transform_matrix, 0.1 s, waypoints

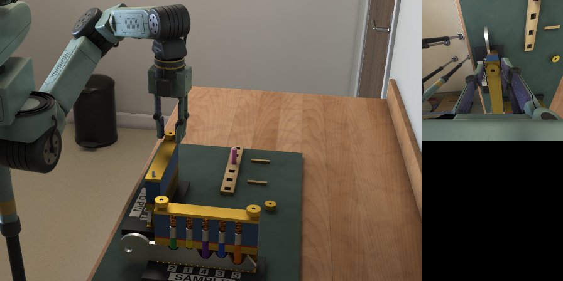R 539 12 165, 0 0 -100, 97 -26 0, 33. Base. Camera 616 -1220 744, 1 90 -44, 100 0 2
matrix: 0.255 0.967 0.000 0.539 0.967 -0.255 0.000 0.012 0.000 0.000 -1.000 0.165; gripper: 0.033
base: 0.000 0.000 0.000

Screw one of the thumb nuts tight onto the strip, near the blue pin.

matrix: 0.057 0.998 0.000 0.540 0.998 -0.057 0.000 0.011 0.000 0.000 -1.000 0.164
